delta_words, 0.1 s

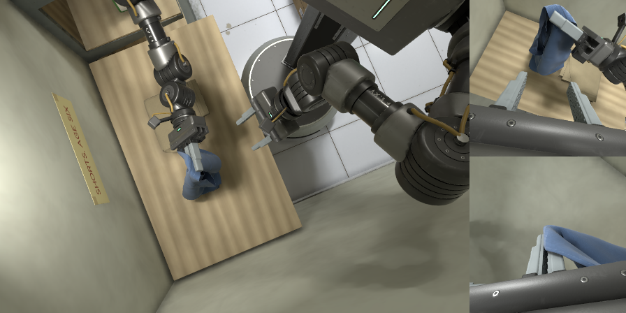R -94 874 32, 28 -24 -93, -65 67 -37, 3. L 37 826 113, -54 78 -32, -51 0 86, 60. Base. Camera 1226, 0 100 7, 100 0 0

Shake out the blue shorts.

R right 3 up 10 near 10 tipaway 3 ccw 1 open 1 L right 0
